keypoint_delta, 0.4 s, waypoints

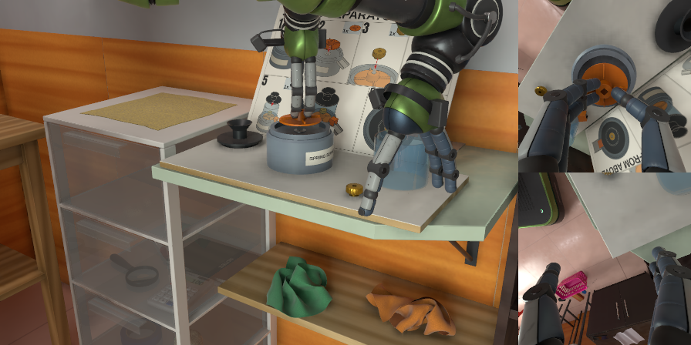R 195 292 688, 0 100 0, 84 0 54, 126, tips 0 -75 146, 12 74 147, -12 74 147. L 68 238 950, 0 100 1, -7 -1 100, 15, tips 0 18 145, 12 -14 146, -12 -14 146. Camera 354, -1 35 94, 100 2 0

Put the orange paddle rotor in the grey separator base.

R500500500500500500500500500 L501512500500501485498500514t500491497i500508497m500507498
